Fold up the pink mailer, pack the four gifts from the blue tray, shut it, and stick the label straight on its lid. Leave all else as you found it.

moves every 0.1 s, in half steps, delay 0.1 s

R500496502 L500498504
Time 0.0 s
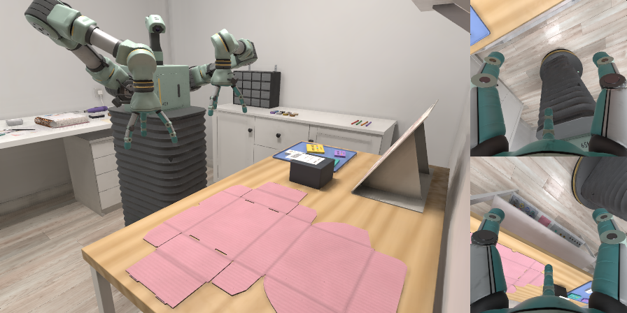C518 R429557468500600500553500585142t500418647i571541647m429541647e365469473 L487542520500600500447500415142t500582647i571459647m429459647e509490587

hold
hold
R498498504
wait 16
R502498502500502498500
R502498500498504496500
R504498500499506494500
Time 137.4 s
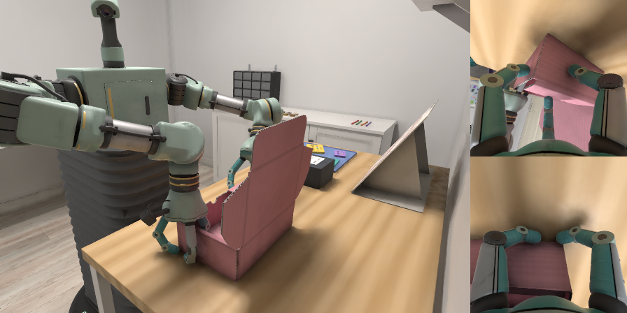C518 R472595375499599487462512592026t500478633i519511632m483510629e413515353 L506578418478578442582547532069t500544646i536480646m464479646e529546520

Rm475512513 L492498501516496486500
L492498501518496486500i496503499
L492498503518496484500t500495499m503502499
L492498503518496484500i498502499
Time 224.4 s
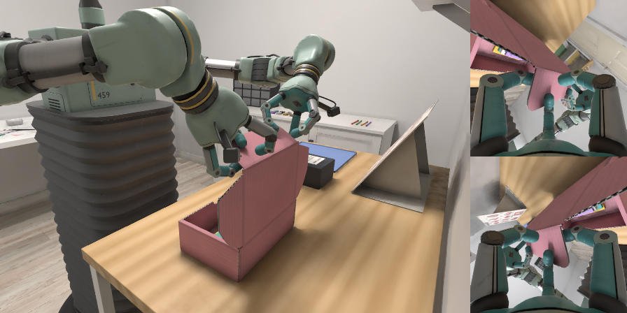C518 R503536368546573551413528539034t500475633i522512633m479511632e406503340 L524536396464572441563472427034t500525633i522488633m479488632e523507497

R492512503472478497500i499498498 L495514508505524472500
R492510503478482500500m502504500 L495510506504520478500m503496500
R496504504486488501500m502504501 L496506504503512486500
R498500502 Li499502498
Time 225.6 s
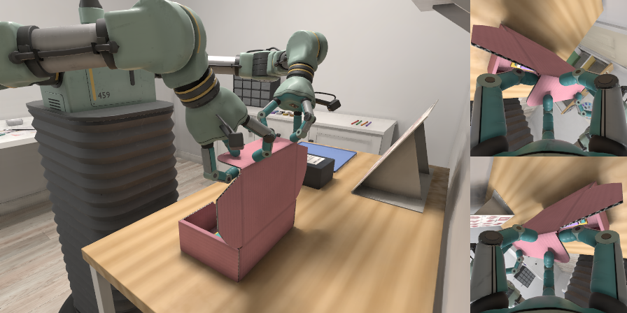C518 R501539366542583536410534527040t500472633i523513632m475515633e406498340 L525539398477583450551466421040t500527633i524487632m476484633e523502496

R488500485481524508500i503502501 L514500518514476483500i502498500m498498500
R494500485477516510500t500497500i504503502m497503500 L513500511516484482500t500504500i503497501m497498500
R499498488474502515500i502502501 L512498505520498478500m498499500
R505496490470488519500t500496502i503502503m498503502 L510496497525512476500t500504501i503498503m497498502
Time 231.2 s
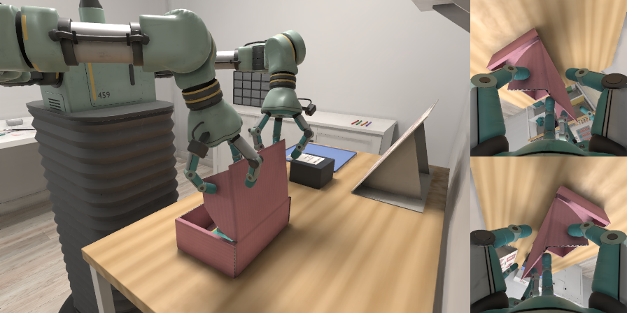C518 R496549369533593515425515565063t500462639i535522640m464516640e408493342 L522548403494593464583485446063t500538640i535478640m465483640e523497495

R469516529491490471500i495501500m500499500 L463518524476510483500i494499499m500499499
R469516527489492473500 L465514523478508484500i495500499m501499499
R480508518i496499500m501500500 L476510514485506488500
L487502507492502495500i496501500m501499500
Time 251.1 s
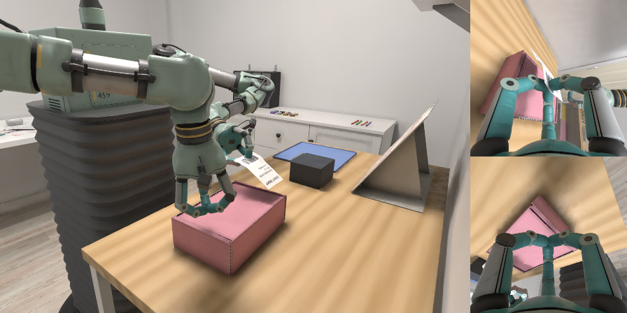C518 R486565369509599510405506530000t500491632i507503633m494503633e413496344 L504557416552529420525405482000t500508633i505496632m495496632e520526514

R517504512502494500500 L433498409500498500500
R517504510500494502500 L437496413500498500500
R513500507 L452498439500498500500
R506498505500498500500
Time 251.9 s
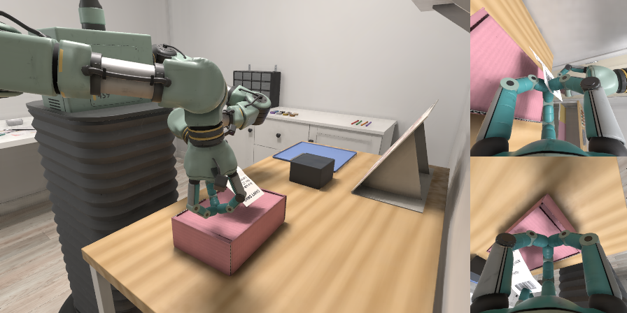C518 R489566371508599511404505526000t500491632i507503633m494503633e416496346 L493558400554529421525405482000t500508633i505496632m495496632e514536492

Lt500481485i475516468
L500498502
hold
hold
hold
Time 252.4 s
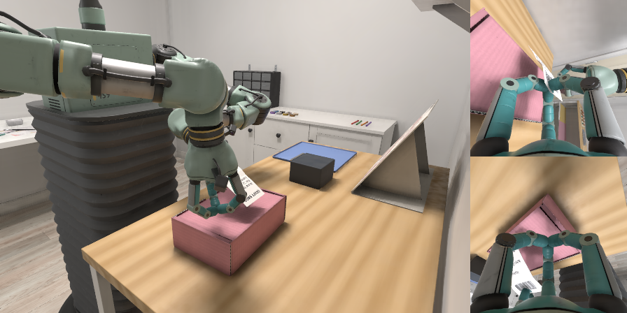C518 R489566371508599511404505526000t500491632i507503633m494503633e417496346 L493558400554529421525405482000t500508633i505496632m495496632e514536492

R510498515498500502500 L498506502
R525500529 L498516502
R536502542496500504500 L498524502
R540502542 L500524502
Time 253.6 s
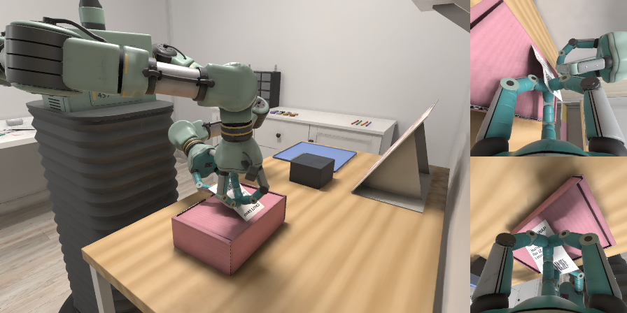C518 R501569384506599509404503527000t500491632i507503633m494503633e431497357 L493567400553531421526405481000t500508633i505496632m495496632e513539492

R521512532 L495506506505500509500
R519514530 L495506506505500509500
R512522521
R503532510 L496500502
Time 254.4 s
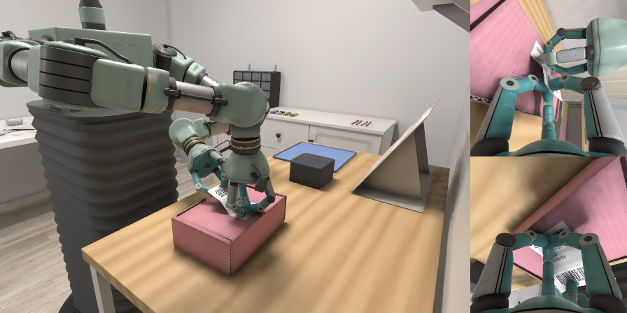C518 R505577390506599509404503527000t500491632i506503632m494503633e436503363 L492569401551536422532408478000t500508633i505496632m495496632e513539493

Rt500510494i488493491m513493490 Lt500495497i492506493m507504494
Rt500517487i479488480m522488478 Lt500501500i501500500m499500500
Rt500520483i475486473m526485471 Lt500502500i502499500m498499500
Rt500519484 Lt500504500i503498500m498498500
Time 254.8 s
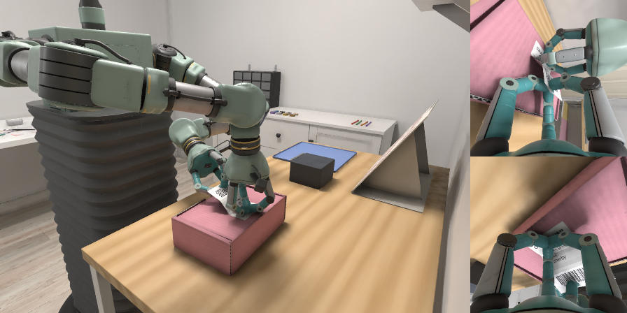C518 R505577389506599508404504527000t500493631i506503631m495502631e436503363 L492569401551536422532408478001t500510633i506496632m493495633e513539493

Lt500504499i504498500m497498499
Ri475486473 Lt500507499i508496500m494497499
Rm526486472 Lm494497500
Ri474486473 Lt500503500
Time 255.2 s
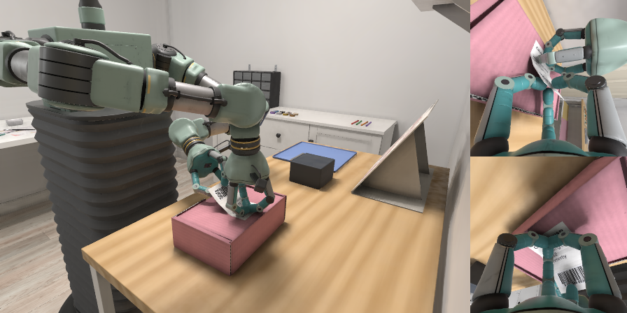C518 R505577389506599508404504527000t500493631i506503631m495502632e436503363 L492569401551536422532408478012t500515632i511493632m489493632e513539493

Rt500517486i476487476m524487475
Rt500513489i480489481m520489480 Lm499500500
Rt500509492i485492487m516492486
Rt500505495i490495492m511496491
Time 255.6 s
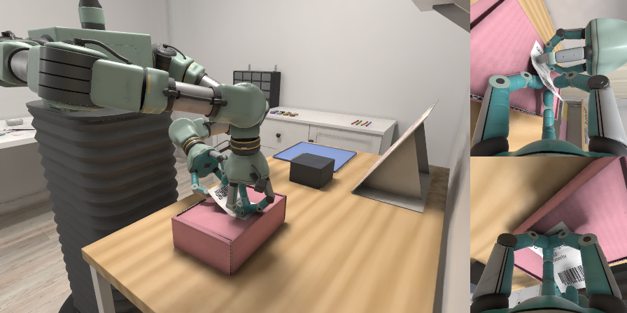C518 R505577389506599508404504527000t500492631i506502631m495502631e436503363 L492569401551536422532408478018t500517633i514491632m486492632e513539493

Rt500501498i495497497m506499496
Rt500499500i499499499m503501499
Rt500499500i499499500m502501499
hold
Ri499499500
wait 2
L498498500
Rm502501499 L496498498
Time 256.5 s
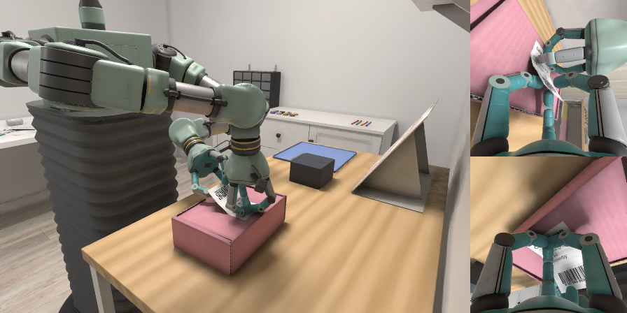C518 R505577390506599508404504527000t500491631i506503630m494503631e436503363 L492569401551536422532408478018t500517633i514491632m486492632e513539493

Ri500499500
hold
hold
R496504502t500508495i490494492m512495491 L493496507
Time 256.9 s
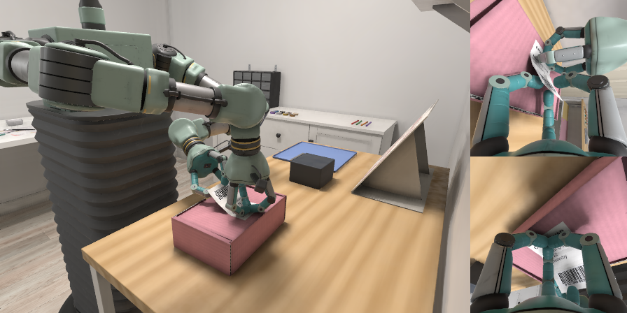C518 R506577390506599508404504527000t500491631i506503630m494503631e436504363 L492569401551536422532408478018t500517633i514491632m486492632e513539492

Rt500515489i481489482m521489480 L484492516502500500500
Rt500519485i476486475m525487473 L473480529
Rt500518486m525487474 L470470541500502500500t500503500i503499500m497498500
R496504504i476486475 L481472542498506502500
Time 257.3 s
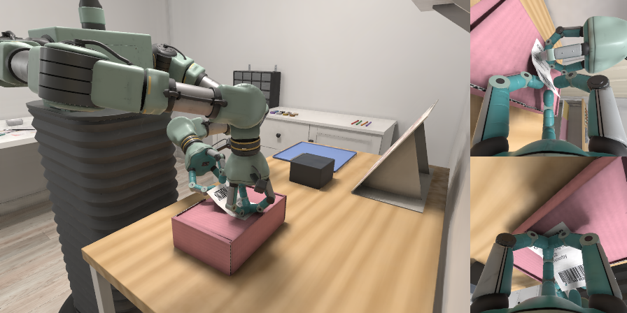C518 R505577390506599508404503527000t500493630i506502630m495502630e436503363 L489567404551537422532408477018t500517633i514491632m486491632e512541494

R496504504i475486475m525486474 L493484529496506502500
Rt500518485 L501494512498504500500
hold
Rt500516486i477488477m523488476
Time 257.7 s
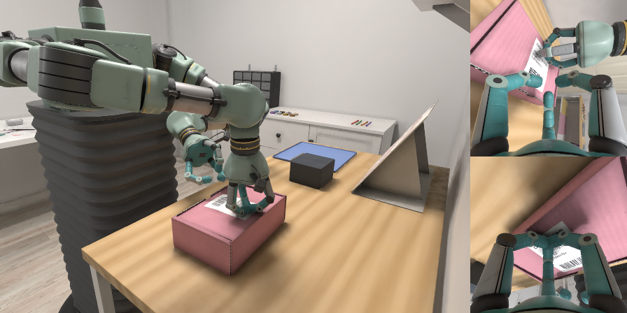C518 R505577390506599508404504527000t500493631i506502631m495502631e436503363 L487565408548536420532408477024t500520633i517490632m483490632e513540498

R498498500500500500500t500513490i481491483m519491482
Rt500509493i485494488m515493487
Rt500505497i490497494m510497493
Rt500500499i496500498m505500497
Rt500499500i498501499m502502499 L496496502
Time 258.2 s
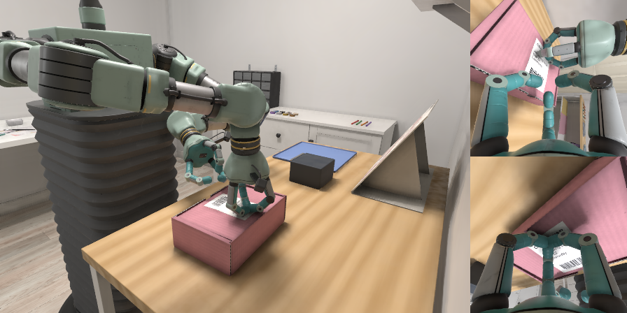C518 R505577389506599508404504527000t500492631i506502631m495502632e436503363 L487565408548536420532408477024t500520633i517490632m483490632e513540498

R496500502t500499500 L499496506498502502500
R491504505 L506492521494510503500
R487506509i498500500 L518488540489518505500
R485506510502498500500t500506496i492496494m510496493 L526482559487528505500
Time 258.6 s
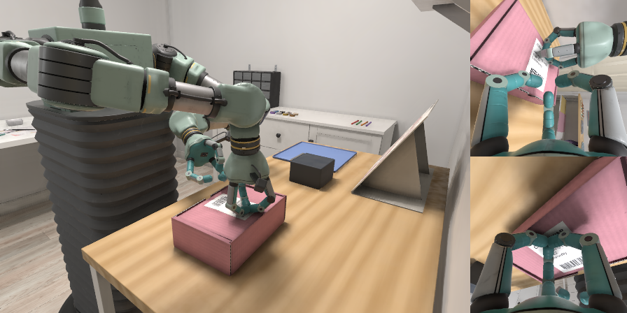C518 R505577390506599508404504527000t500491631i506502631m494503632e436503363 L488564411544534417532408479024t500520633i517490632m483490632e516536504

R483506512t500514490i482491484m519490483 L535480568487532507500t500505500i505497500m496498500
R480506514t500520484i475488474m525486472 L549480567493532511500
R476506516500500500500m525486473 L562478565496528516500
R474504515i474489475 L570476562498526518500e489400640
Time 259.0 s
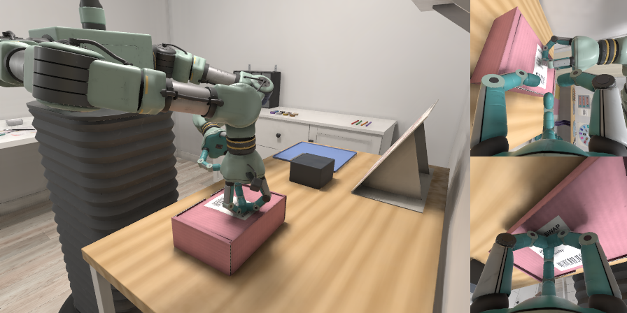C518 R503577392506599508404504526000t500493630i507501630m496503631e435503361 L496561423526531409534408478033t500524633i521488632m479488633e520519529

R474506515m524486474 L572476560500526518500
R474506513t500518485 L572478560500526520500
R474506515i474488474 L565480555502524518500
R470506517t500519485i473488474m525485473 L540488538501516512500
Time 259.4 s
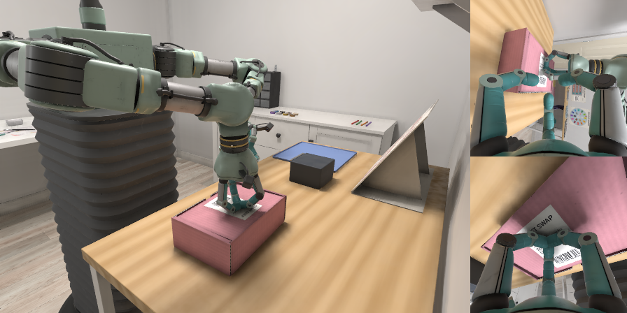C518 R499577394507599508404504526000t500493631i507500631m496502631e433503359 L509557433509533406540412473034t500525633i522487632m479488633e514508551

R468506521t500518485i474489475m524486474
R465508523t500515488i478492480m520489479 L498498502
R465508523t500511491i482495485m516492484
R464506520t500507495i487498491m512495490
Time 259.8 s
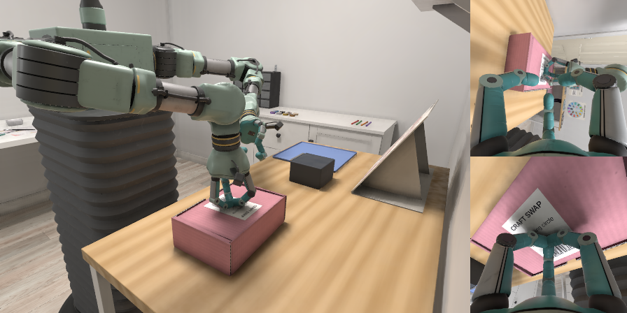C518 R495578397507599508404504526000t500492631i507500631m496502632e432503358 L511557436505533406541413472034t500525633i522487632m479488633e512508555

R463506522t500503498i492501496m507498495
R465506523t500499500i497504500m502501499
R468498521t500499500m501501499
R474478513t500501499i496502499m503499498
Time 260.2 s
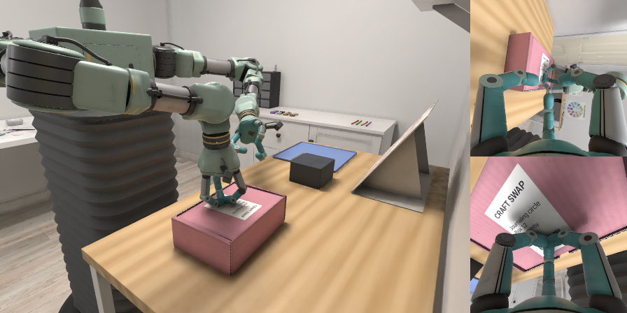C518 R489578401507599508404504526000t500490632i507502631m495504632e430503356 L511557436505533406541413472034t500525633i522487632m479488633e512508555

R474456499502504500500t500504498i493500497m506497496
R457442465500516496500t500497499i500503499m499501498
R433442433501526494500t500486502i512509501m487507500
R413448410501534492500t500481502i518512502m481511501
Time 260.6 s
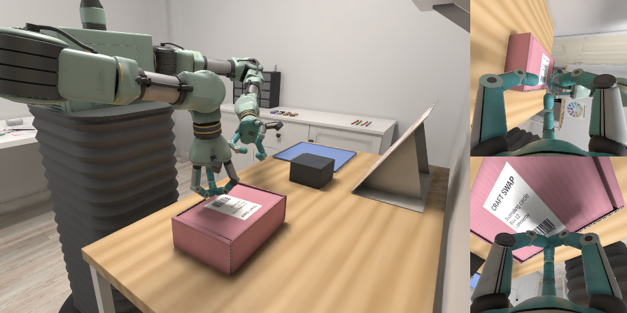C518 R483570397509599508406506534006t500487632i509505631m492505631e422498350 L511557436505533406541413472034t500525633i522487632m479488633e512508555

R407448406501534492500t500484502 L496496498
R407450408501536492500i510506501
R411448408501536492500t500498499i504502500m496502500
R411450408501536492500i501500499m499500500
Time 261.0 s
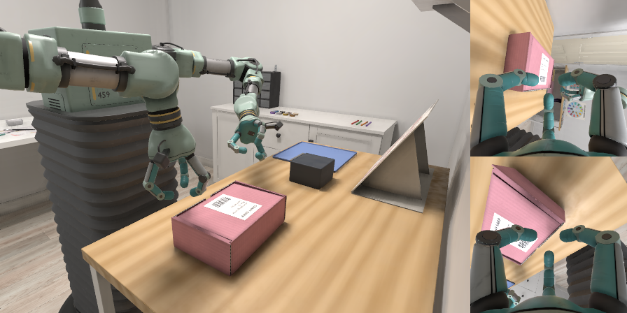C518 R467561380516599506416510553041t500471633i524514633m476515633e400494338 L511557435505533406541413472034t500525633i522487632m479488633e512508555

R420454417501532494500
R445470446500520496500
hold
hold
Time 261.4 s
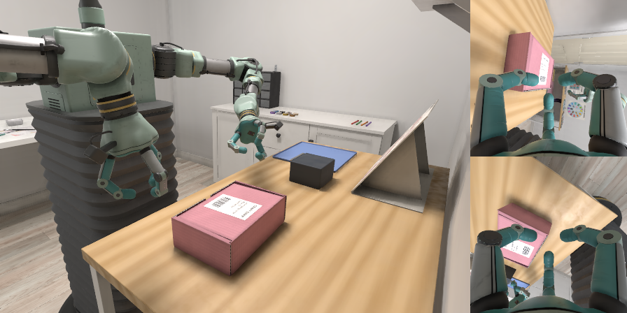C518 R457555369520598504425513565040t500472632i524514632m476514633e383492333 L511557435505533406541413472034t500525633i522487632m479488633e512508555

hold
hold
hold
hold
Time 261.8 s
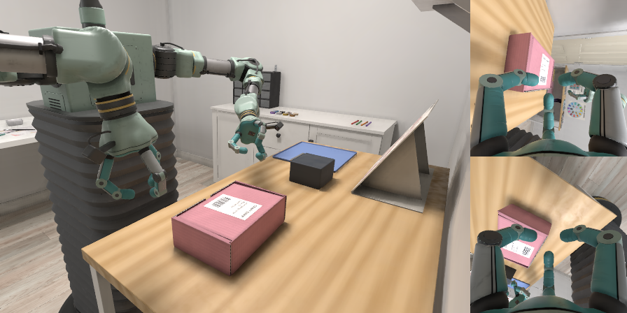C518 R457555369520598504425512565040t500472632i524514632m476514633e383492333 L511557435505533406541413472034t500525633i522487632m479488633e512508555

L496496502
L496496502
hold
hold
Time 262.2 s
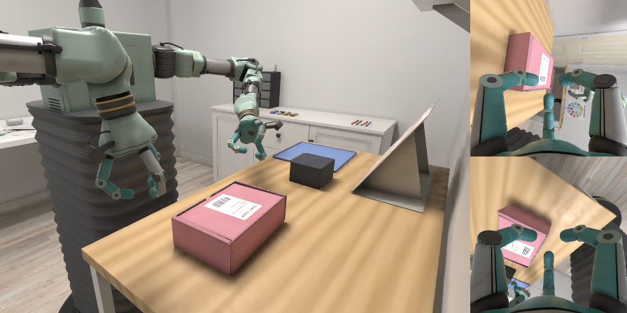C518 R457555369520598504425512565040t500472632i524514632m476514633e383492333 L511557436505533406541413472034t500525633i522487632m479488633e512508555

hold
hold
hold
hold
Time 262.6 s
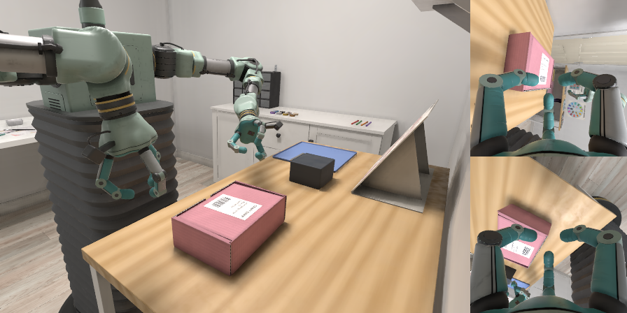C518 R457555369520598504425512565040t500472632i524514632m476514633e383492333 L511557436505533406541413472034t500525633i522487632m479488633e512508555

hold
hold
hold
hold
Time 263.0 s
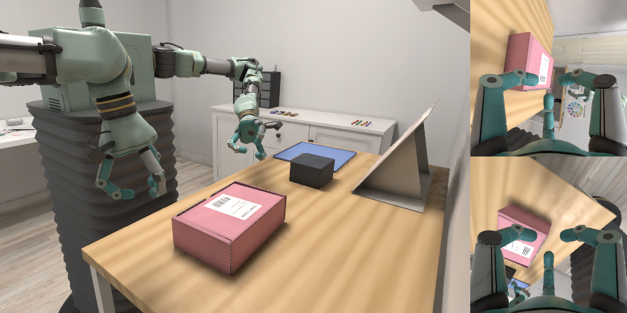C518 R457555369520598504425512565040t500472632i524514632m476514633e383492333 L511557436505533406541413472034t500525633i522487632m479488633e512508555

done
